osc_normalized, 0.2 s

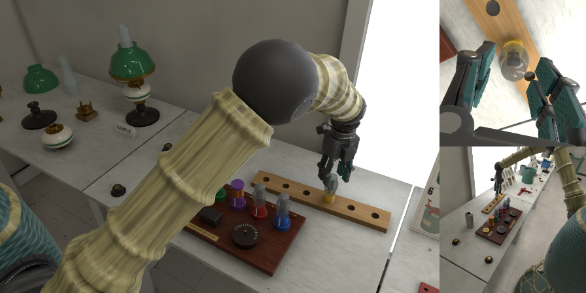R 779 -510 130, 0 0 -100, 70 -71 0, 49. Camera -33 -620 852, 67 41 -62, 48 -87 -5

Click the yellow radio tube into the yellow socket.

[0.014, 0.009, -0.139, 0.000, 0.000, 0.000, 0.12]
